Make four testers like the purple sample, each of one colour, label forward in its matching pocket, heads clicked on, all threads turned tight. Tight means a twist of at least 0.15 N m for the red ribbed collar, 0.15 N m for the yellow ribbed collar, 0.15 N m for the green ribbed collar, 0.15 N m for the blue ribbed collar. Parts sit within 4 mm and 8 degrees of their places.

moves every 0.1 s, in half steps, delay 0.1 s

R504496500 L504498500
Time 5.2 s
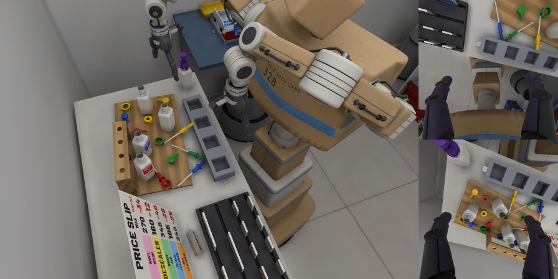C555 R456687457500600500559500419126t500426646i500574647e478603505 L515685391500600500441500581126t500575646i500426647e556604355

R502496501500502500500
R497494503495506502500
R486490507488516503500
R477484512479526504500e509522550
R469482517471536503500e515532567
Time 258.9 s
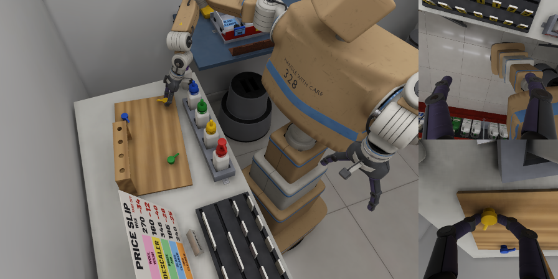C555 R448748470463593495515500401023t500481645i500521646e485652519 L582667330500600500443500582126t500575646i500426647e635597313

R505456498501496498500t500536478i500450465
R516428483504480495500t500536477i500449463
R529404467508462492500
R541392455511444490500
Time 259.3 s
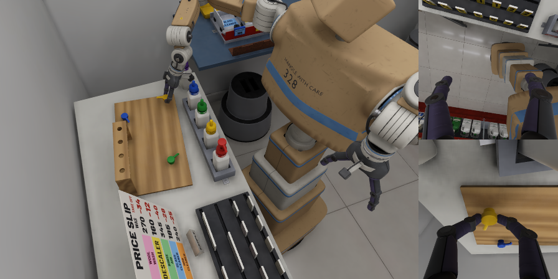C555 R450737468466594492525501403021t500482645i500521646e487647520 L582667330500600500443500582126t500575646i500426647e635597313

R549392447513432486500
R553394438513426486500e485436465
R557398433508422486500e489420460
R564406427505420489500e494420458
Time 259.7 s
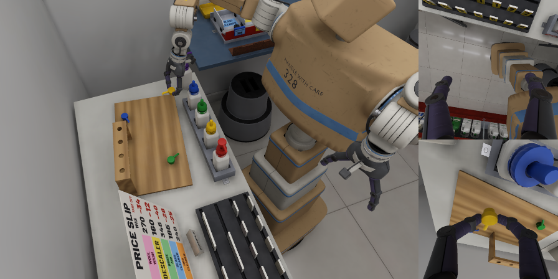C555 R461715456479597486568504427021t500483644i500521646e485635515 L582667330500600500443500582126t500575646i500426647e635597313

R571418422500418489500e495430450
R578434414498416490500e492442447
R582450407492416492500e490456441
R586466402490416493500
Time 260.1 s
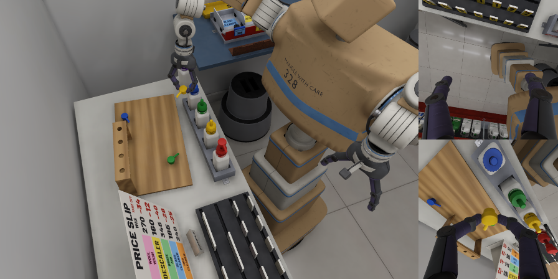C555 R476699439496598478598499478021t500483644i500521646e484622505 L582667330500600500443500582126t500575646i500426647e635597313

R585478404486422496500
R580492410482424497500
R573502421479428498500
R548514449482444497500
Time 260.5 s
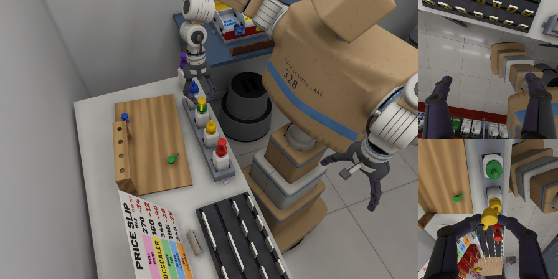C555 R493696419513595472594498534021t500483644i500521646e480620491 L582667330500600500443500582126t500575646i500426647e635597313

R523522477487466499500
R509516493492484499500
hold
hold
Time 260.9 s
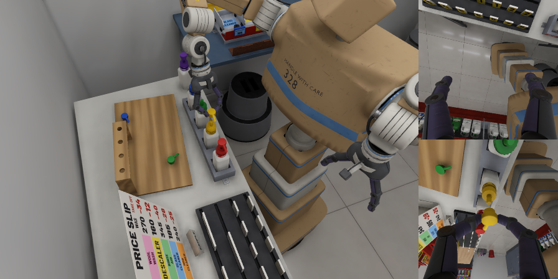C555 R497700414520593468584500554021t500483644i500521646e479624490 L582667330500600500443500582126t500575646i500426647e635597313

R502498501
hold
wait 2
R501500503
hold
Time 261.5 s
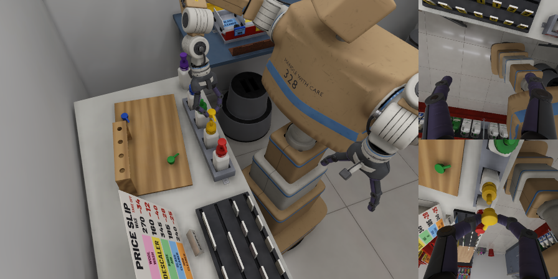C555 R497700414520593468584500554021t500483644i500521646e479624490 L582667330500600500443500582126t500575646i500426647e635597313

Rt500535479
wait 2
R502506501
R502518501500504500500
R502526501500506500500
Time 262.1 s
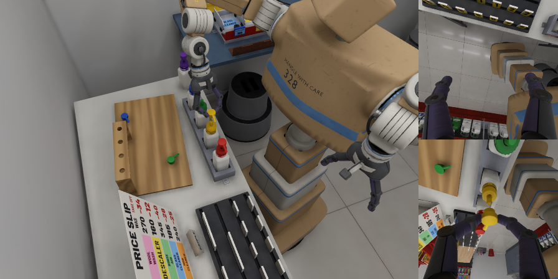C555 R497702414520593468584500554021t500483644i500521646e478625490 L582667330500600500443500582126t500575646i500426647e635597313

R502528501500506500500
R502522501
R504514502
hold
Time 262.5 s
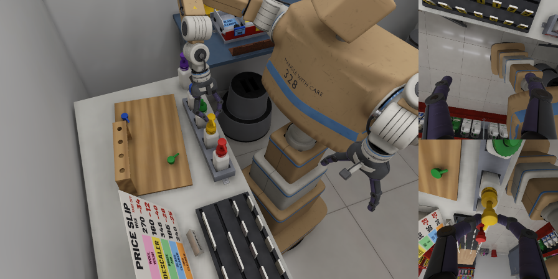C555 R497707413519593467586500551021t500483644i500521646e477628489 L582667330500600500443500582126t500575646i500426647e635597313

hold
R502502501
hold
R501502503
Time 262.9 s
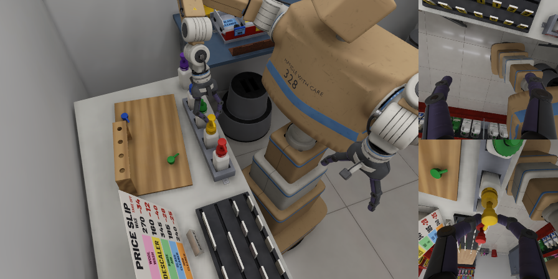C555 R497708413519592467586500551021t500483644i500521645e477628489 L582667330500600500443500582126t500575646i500426647e635597313

R501512503
R503522503
R503530503
R500534504502500501500
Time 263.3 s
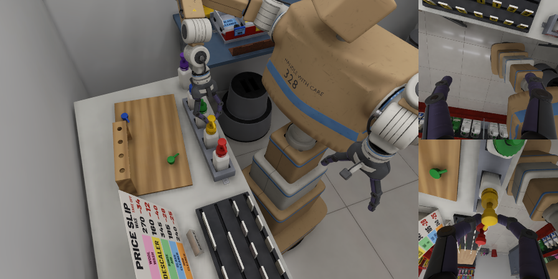C555 R497709413519592467586500551021t500483644i500521645e477630489 L582667330500600500443500582126t500575646i500426647e635597313

R501524503
Rt500528485i500458476
R502496501t500507497i500488496
R503486503t500495501i500504501
